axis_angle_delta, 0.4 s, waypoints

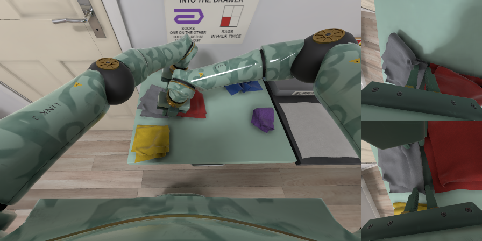R 481 55 784, 14 31 -94, 2 -95 -31, 18. L 590 48 785, -10 29 -95, -2 -96 -29, 18. Base. Head 0 60. Camera 169 0 1270, 50 0 -87, 0 -100 0

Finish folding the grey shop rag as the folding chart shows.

right position: -1.0 -0.2 5.0; rotation: 0.01 -0.47 -0.88 1.8
left position: 0.5 0.0 5.5; rotation: -0.92 0.27 -0.28 5.8
base: 0.0 0.0 0.0
head: 0.0 0.1
